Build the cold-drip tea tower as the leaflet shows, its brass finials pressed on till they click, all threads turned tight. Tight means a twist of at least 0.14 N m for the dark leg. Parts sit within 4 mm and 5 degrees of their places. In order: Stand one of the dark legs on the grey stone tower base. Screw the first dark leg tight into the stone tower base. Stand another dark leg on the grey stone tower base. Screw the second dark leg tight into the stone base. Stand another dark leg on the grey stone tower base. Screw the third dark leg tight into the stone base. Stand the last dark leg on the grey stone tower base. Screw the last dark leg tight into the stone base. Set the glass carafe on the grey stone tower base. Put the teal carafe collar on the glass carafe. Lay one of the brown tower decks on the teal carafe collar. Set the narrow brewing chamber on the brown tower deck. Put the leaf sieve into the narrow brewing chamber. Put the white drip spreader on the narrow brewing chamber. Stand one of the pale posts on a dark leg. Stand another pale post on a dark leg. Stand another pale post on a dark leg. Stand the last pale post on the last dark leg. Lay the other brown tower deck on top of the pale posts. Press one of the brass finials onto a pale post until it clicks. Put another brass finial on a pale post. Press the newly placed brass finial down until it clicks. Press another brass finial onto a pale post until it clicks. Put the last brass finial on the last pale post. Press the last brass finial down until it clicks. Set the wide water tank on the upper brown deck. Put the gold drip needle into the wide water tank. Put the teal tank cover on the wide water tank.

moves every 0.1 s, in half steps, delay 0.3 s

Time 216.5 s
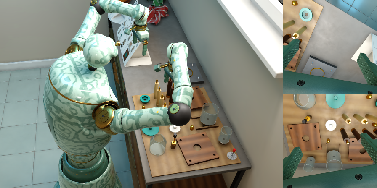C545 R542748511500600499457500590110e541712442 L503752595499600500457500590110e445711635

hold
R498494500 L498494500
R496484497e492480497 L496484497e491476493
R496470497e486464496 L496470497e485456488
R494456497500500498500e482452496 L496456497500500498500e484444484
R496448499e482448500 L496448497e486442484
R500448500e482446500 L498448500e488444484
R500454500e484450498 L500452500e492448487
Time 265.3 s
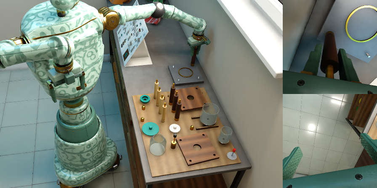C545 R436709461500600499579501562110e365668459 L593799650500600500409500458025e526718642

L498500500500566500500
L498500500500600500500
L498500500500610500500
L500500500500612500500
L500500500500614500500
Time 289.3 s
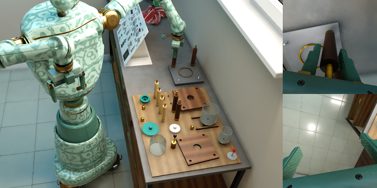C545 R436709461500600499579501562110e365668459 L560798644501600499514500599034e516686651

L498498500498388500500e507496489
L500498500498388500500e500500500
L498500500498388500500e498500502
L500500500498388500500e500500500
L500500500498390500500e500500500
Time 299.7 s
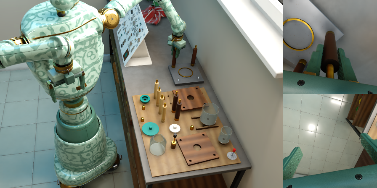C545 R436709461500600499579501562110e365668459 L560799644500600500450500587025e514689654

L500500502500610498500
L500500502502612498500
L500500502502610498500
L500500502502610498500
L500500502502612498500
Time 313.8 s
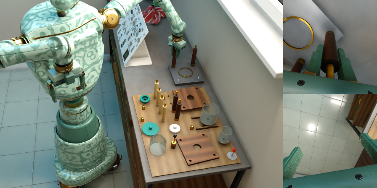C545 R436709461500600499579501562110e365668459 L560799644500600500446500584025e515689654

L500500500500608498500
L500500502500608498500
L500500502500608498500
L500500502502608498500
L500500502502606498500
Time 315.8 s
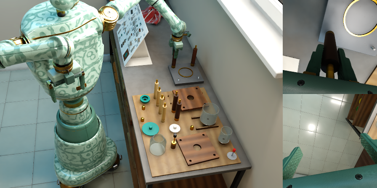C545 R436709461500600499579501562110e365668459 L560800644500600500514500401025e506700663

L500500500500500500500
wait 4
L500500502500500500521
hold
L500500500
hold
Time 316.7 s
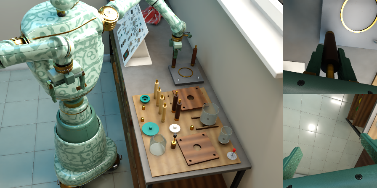C545 R436709461500600499579501562110e365668459 L560800644500600500509500400036e506700663

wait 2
L500486500500500498500
L502470502
L500442502
L498418500
L497398492500502500500
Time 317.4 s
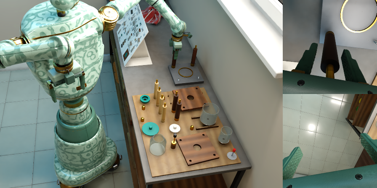C545 R436709461499600499579501562110e365668459 L560798644501600500509500400046e505699664

L497396480500506500500
L495416450500512502500
L495446416500518502500e511496492
L494476394498522502500e530508484
L495494384498522500504e543514476
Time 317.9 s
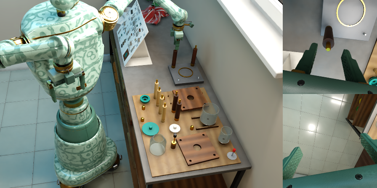C545 R436709461499600499579501562110e365668459 L560775641502600500506500400046e498691667

L493504384500524500500e552520469
L493506384500524500504e556528464
L493506384500524500500e559534458
L495506386500524500500e560540452
L495506386498524500500e560550448
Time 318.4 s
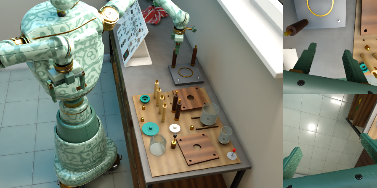C545 R436709461499600499579501562110e365668459 L558771613501600500486500401051e510695660

L493506386498524500500
L493504386500524500500
L493506386500524500503
L493506384500524500500
L493510386500524500500
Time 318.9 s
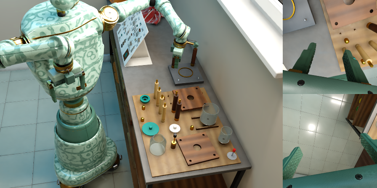C545 R436709461500600499579501562110e365668459 L557773584501600500465500406051e525707645

L494518398500522498500
L494526412498518498500
L496528440498512498500
L497522466500508500500
L498514488
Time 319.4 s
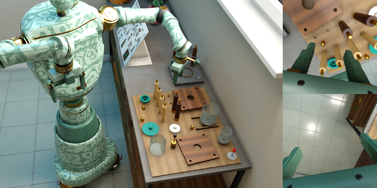C545 R436709461499600499579501562110e365668459 L555776555501600500446501416054e535720623

hold
hold
hold
L500498500
L500500500
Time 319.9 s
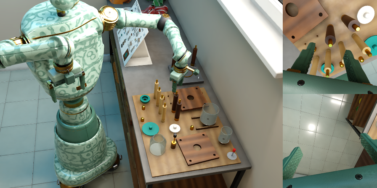C545 R436709461500600499579501562110e365668459 L554781549500600500442500418054e535722618

L500510500
L500522500
L500540500
L500556498
L500564500
L500564500
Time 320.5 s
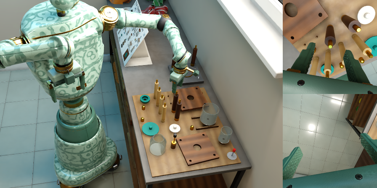C545 R436709461500600499579501562110e365668459 L555784549500600500442500418054e535724618

L500556500
L500546500
L500534500
L500524500
hold
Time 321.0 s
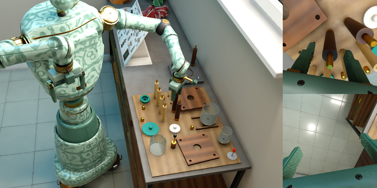C545 R436709461500600499579501562110e365668459 L555800548500600500442500418054e534730616

hold
hold
L500500502500500500460
hold
hold
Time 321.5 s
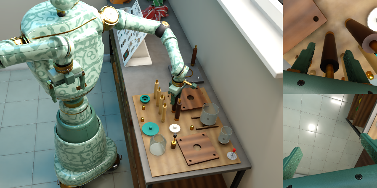C545 R436709461500600499579501562110e365668459 L555804548500600500442500418054e534732615

hold
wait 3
L498486500
L500472502500498500500
L503456508498494500500
L508448515498488500500
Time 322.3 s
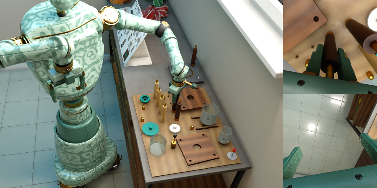C545 R436709461499600499579501562110e365668459 L555803548500600500442500418025e534731616

L516452526500480500500
L521464536500474500500
L526478543500466500500
L528486547500462500500
L531492548500462500500
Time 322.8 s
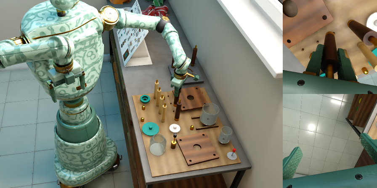C545 R436709461500600499579501562110e365668459 L558792553501600499454500411025e534725621

L531496548500462500500
L531496550500462500500
L531496548500462500500
L531496548500462500500
L529496549500462500500
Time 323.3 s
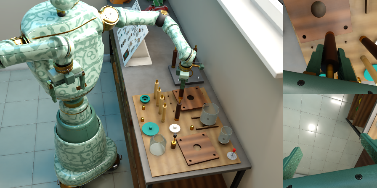C545 R436709461500600499579501562110e365668459 L566791566501600499487500401025e532721629

L529496549500462500500
L531496550500462500500
L531496548500464500500
L531496550500462500500
L529498549500462500500
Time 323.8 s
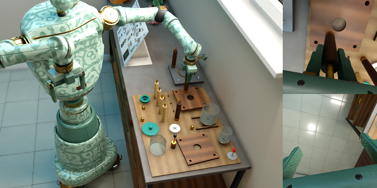C545 R436709461500600499579501562110e365668459 L574790578500600499521499402025e531718634

L529498549500462500500
L529496549500462500500
L531496548500462500500
L531496548502462500500
L529496549502462500500
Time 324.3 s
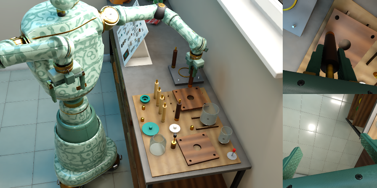C545 R436709461500600499579501562110e365668459 L582790591500600499553499415025e529716637

L529496549500462498500
L531498550500462498500
L531500550500462500500
L528504547500462500500
L526508545500466500500
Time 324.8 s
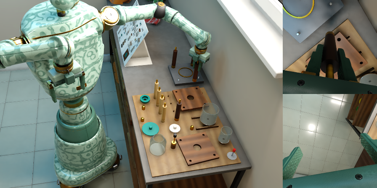C545 R436709461500600499579501562110e365668459 L590789603501600500579499439025e529715638

L523512539500470500500
L518510528500476500500
L513506519502484498500
hold
hold
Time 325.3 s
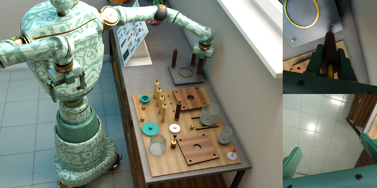C545 R436709461500600499579501562110e365668459 L597792614500600500593500464025e530718635

hold
hold
L501502506
L502506514500500502500
L504508516
L504506514
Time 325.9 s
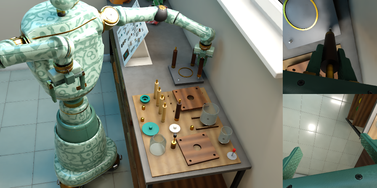C545 R436709461500600499579501562110e365668459 L598792615501600500594499467025e530718634

L501502510
hold
hold
hold
L500500500
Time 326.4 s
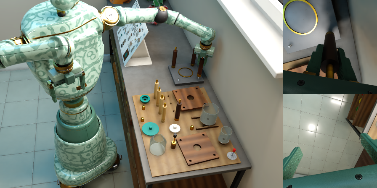C545 R436709461499600499579501562110e365668459 L599794618500600500594500467025e531720633

hold
L500502498
L500506498
L500508500
L500510502
L498510502
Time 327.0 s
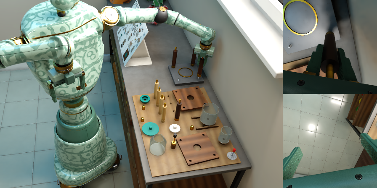C545 R436709461500600499579501562110e365668459 L599795618500600500594500467025e531720633

L498508500
L500508500
L500508500
L500508500
L498498500
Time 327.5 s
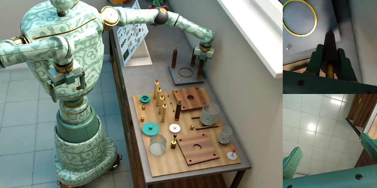C545 R436709461500600499579501562110e365668459 L599798618500600500594500467025e531722632

hold
hold
hold
hold
hold
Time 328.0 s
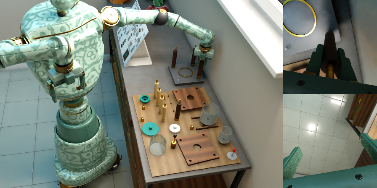C545 R436709461499600499579501562110e365668459 L599798618500600500594500467025e531722632

L498498500500500500510
L498498500500500500509
hold
hold
L500500502500492500500
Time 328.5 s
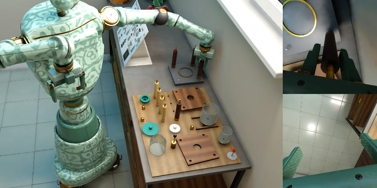C545 R436709461500600499579501562110e365668459 L599798618500600500594500467034e531722632

L500500502500456500500
L500500500500418500500
L500498498500396500500
L498498500500392500500
L498498500500392498500
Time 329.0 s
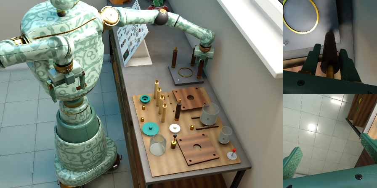C545 R436709461500600499579501562110e365668459 L599798618500600501600500496034e531722631

L498500502500392498500
L500500502500392500500
L500498500498392500500
L500498498498392500500
L498498500500390500500
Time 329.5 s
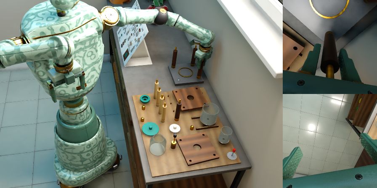C545 R436709461500600499579501562110e365668459 L599798618500600501560499580034e531722632

L498500500500392500500
L500500500500392500500
L500498500500392500500
L500498500500392500500
L498500500500392498500e502490502
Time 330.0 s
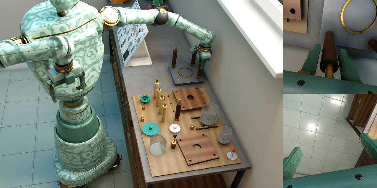C545 R436709461500600499579501562110e365668459 L599798618500600501467499594034e531722631

L498500500500392498500
L500498500500392498500
L500498500498392500500
L500498500498392500500
L498498500500400500500
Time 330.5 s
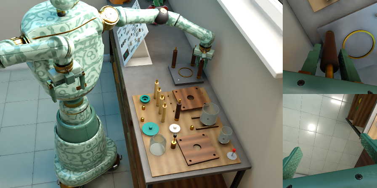C545 R436709461500600499579501562110e365668459 L599798618500600501406500535034e532720631

L498500500500436500500
L500500502500474498500
hold
L500498500500500500481
L498498500
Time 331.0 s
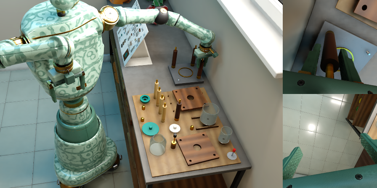C545 R436709461500600499579501562110e365668459 L599798618500600500409500459034e532720631

L498498500500502500500
hold
L500498500500508500500
L500498500500542500500
L500498500500580500500
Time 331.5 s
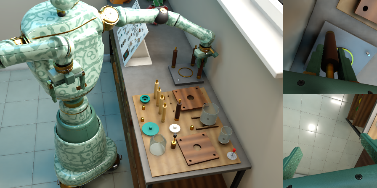C545 R436709461499600499579501562110e365668459 L599798618500600500409500459025e531720631

L498498500502600500500
L498498500502604500500
L498500500500606500500
L498500500500606500500
L498500500502606500500
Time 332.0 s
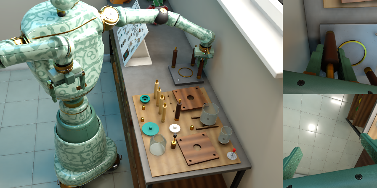C545 R436709461499600499579501562110e365668459 L599798618500600500403500524025e531721631

L498500500502606500500
L498500500502606500500
L498500500502606500500e500496500
L498500500502606500500
L496500503502606500500
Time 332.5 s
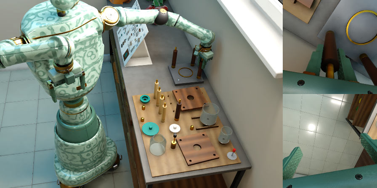C545 R436709461499600499579501562110e365668459 L599798618500600500464500593025e531722631

L496500503502606500500
L496500503502604500500
L496500503502606500500
L496500503502606500500
L498500502502606500500
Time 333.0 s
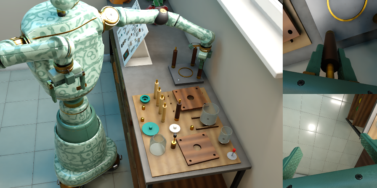C545 R436709461499600499579501562110e365668459 L599798618500600500554500584025e531721631

L498500502502606500500
L499500504502606500500
L499500504502606500500
L499500504502604500500
L499500504502598500500
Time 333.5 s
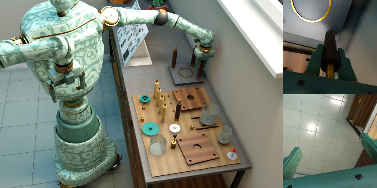C545 R436709461500600499579501562110e365668459 L599798617500600500600500504025e531723631

L499500504502564500500
L499500504502526500500
hold
hold
L501500504502498500510
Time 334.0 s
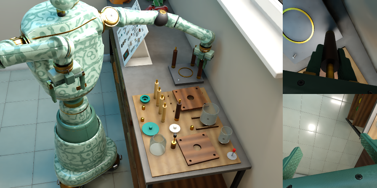C545 R436709461500600499579501562110e365668459 L599798617499600500581500442025e531723631

L501500504502498500509
hold
hold
L498498498500494498500
L498498500500458498500e503490504
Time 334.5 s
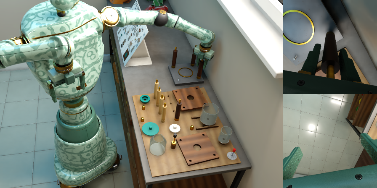C545 R436709461500600499579501562110e365668459 L599799618499600500581501442034e531723631

L498498502500418500500
L500498500500398500500
L500500498500394500500
L500500500500394500500
L498500500500394500500
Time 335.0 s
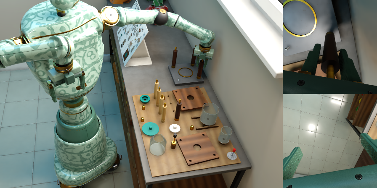C545 R436709461500600499579501562110e365668459 L599798618500600501599500486034e531722631

L498498500500394500500
L500498500500396498500
L500498500500394498500
L500500500498394500500
L500498500498394500500
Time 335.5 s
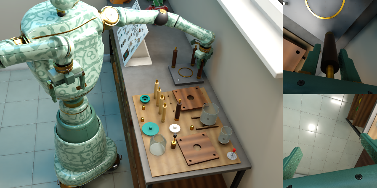C545 R436709461500600499579501562110e365668459 L599798618500600501569499572034e531722631

L498500500500396500500
L498498502500394500500
L498498500500394500500
L500498500500396498500e502490502
L500500500500396498500
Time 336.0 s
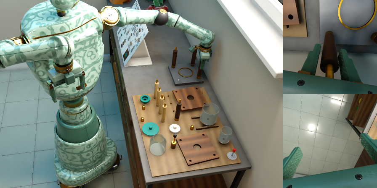C545 R436709461500600499579501562110e365668459 L599799618500600501481499598034e531722631

L500500500498394500500
L498498502500394500500
L498498500500394500500
L500498500500394498500
L500500500500394498500
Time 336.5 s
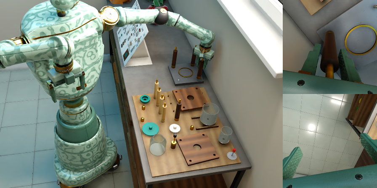C545 R436709461500600499579501562110e365668459 L599799618500600501409499542034e532721631

L500500500500402500500
L500498500498438500500
L500498500500476500500
L498498500500496500500
L498500500500500500481
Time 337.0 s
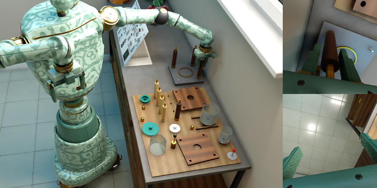C545 R436709461500600499579501562110e365668459 L599799618500600500408500461034e532721631

hold
hold
hold
L500500500500508500500
L500500500500542500500
L500500500500580500500
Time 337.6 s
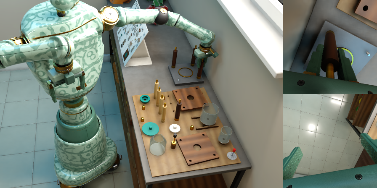C545 R436709461500600499579501562110e365668459 L599798618500600500409500459025e532721631

L500500500500602500500
L498500500500606500500
L498500500500606500500
L498500500500606500500
L498500500500604500500e502496498
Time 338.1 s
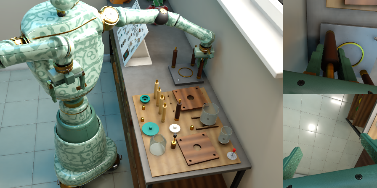C545 R436709461500600499579501562110e365668459 L599798618500600500401500515025e531721631

L498500500500604500500
L498500500500606500500
L496500501502606500500
L496500501502606500500
L496500503502606500500
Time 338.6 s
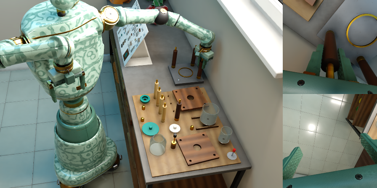C545 R436709461499600499579501562110e365668459 L599798618500600500454500589025e531721631

L496500503502606502500
L496500503502606502500
L496500503502606500500
L496500503502606500500
L497500504502606500500
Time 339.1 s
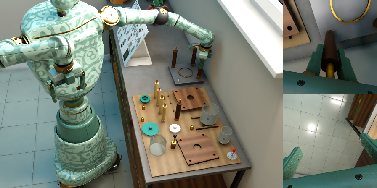C545 R436709461499600499579501562110e365668459 L599799618500600500546500589025e531722631

L497500504502606500500
L499500504502606500500
L499500504502604500500
L499500504502604500500
L499500504502600500500e500494502
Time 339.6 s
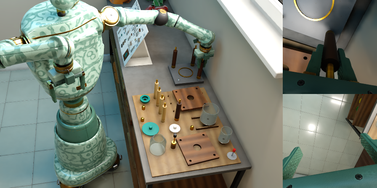C545 R436709461499600499579501562110e365668459 L599799617500600500599500513025e531723631

L499500504502564500500
L501500504502524500500
hold
hold
L501500504502498500510
